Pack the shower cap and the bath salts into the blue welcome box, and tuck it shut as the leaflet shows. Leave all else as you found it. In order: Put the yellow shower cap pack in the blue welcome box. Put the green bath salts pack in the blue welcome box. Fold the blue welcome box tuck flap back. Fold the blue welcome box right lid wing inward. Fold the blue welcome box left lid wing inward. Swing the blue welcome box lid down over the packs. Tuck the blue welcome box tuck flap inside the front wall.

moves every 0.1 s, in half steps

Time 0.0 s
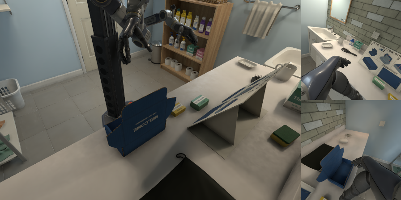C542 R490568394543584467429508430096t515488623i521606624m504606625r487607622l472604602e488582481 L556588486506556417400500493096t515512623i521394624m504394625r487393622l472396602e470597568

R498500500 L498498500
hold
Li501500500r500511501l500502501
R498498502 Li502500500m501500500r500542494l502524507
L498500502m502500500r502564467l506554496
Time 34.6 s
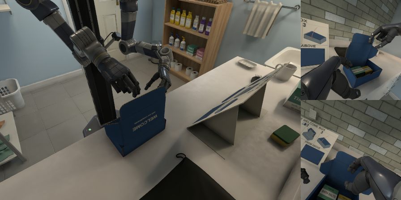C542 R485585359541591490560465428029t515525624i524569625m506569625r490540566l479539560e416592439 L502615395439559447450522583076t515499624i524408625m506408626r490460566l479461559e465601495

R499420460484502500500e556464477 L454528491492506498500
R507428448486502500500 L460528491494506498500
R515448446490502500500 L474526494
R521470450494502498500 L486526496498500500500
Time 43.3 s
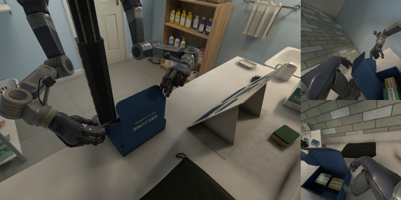C542 R459608333557567547563500423045t515517624i523576625m506577625r490540566l479539559e401589403 L516593367462567436529574560076t515499624i524408625m506408625r490460566l479461559e489593461

R524504522500500500500 L474502484
R526498524 L474500484
R526498524 L472500482
R520500522i501501501 L472502487498502496500
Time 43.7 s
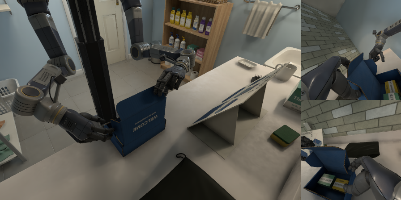C542 R464609337557567547563500423045t515517624i523576625m506577625r490540566l479539559e402591407 L511593363462567436528574561078t515500624i524407625m506408625r490460566l479461559e487594461

R514500520 L470506495496504490500t500498501
R504502520 L470510509490508484500
R492504520 L468516523484514478500t500497501i500501500
R486508520 L467520531480516476500
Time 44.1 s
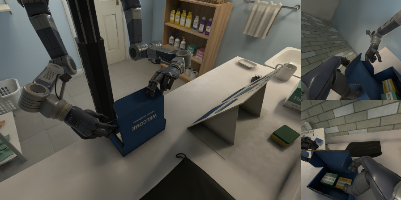C542 R465610341557567547563500423045t515517624i524576626m506577625r490540566l479539559e401593410 L505595364466567434541574553077t515500625i523407625m506408625r490460566l479461559e484595464

R486512520i501501500 L467526535476516478500
R484514520 L467532535476518478500t500498500
R484516520 L469536533476518478500
R486520520 L471538529476516478500t501498500i501502501
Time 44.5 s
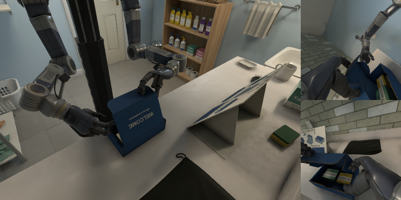C542 R462613345557567547563500423045t515517624i524577626m506577625r490540566l479539559e398595415 L499601371468560427559573535076t514498625i523407625m506408625r490460566l479461559e481598469

R486522520 L474540528478516476500
R486524518 L476544526480516474500i502502501
R488526516i501501499 L480546524480516474500
R492518512 L486534518486512480500t501499500
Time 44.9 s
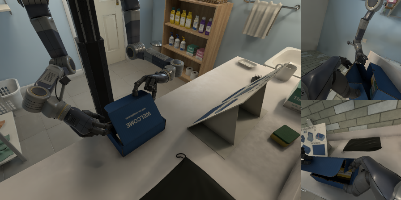C542 R459618348557567547563500423045t515517624i524577626m506577625r490540566l479539559e396597419 L495608376470555422573566519076t515498624i524407626m506408625r490460566l479461559e480599473

R496506506 L492516508i501502500
R498500502
L498502502
Ri500500501 Li500502500
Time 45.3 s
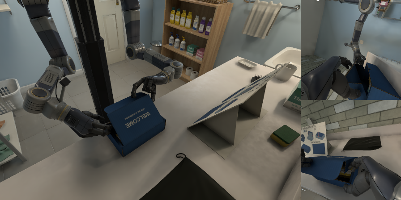C542 R458620349557567547563500423045t515517624i524577625m506577625r490540566l479539559e395597419 L494611377471553421577562513076t515499624i524408626m506408625r490460566l479461559e479599473

Lt502499500i500501500m500499500
R492484496 L502500504t502507500i500493500m500492500
R482462488 L508500508t502509500i500492500
R480442486496498506500 L508500510t501509500i500493500
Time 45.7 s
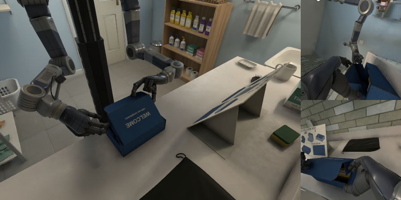C542 R456614347557568547563500423045t515517624i524577626m506577625r490540566l479539559e396597418 L495612378471553421577562513092t516507624i524399625m507401625r490460566l479461559e480599473

R490434490490496514500 L506498506t500503500i500497500
R502432500484494520500 Lt499499500
R514432508480492524500
R526442518478492526500 Li500501500
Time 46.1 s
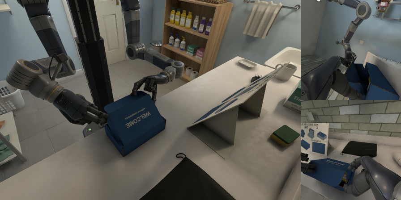C542 R457600347543581539567500426045t515517624i524577626m506577625r490540566l479539559e398594413 L495611378471553421577562513093t515507624i524397625m507400625r490460566l479461559e480599473

R536458527478492528500 L500500502
R545476537478492528500 Li500502500
R553492545478492526500 Li500503500
R559502551478492526500 Li500504500
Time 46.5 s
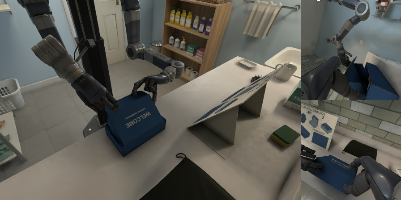C542 R466597355524594526571502430045t515517624i524577626m506577625r490540566l479539559e402593413 L495612378471553421577562513093t515507624i524397625m507400625r490460566l479461559e480599473

R561506553478492526500
R553510545480494524500 L500498502i500504501
R539518535484496518500
R524522522492496510500 L508488500
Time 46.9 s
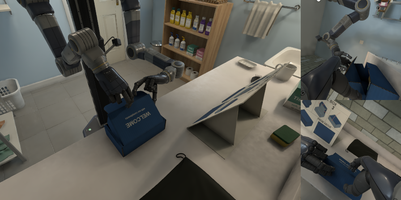C542 R477600363507599513573504432045t515517624i524577626m506577625r490540566l479539559e405593415 L496611379471553421577562513092t515507624i524399625m507400625r490460566l479461559e480599473

R508524510498498504500 L520472500502498498500i500504501
R500520502 L528472489508496494500
R498514502 L529482471518490488500i500501501
L527490456524486484500i500498500
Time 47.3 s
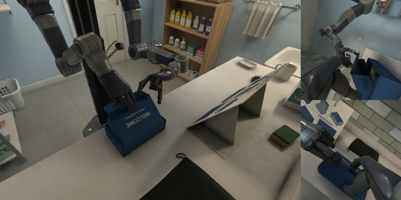C542 R477604363506599513574504432046t515516624i524577626m506577625r490540566l479539559e404594416 L502607374478562425580556523091t515507624i524401626m507400625r490460566l479461559e483597469

Rt500501500 L527494452526484484500
L529496453526484484500
L529498453526484482500
Rt500502500m500500501 L525500450526482482500
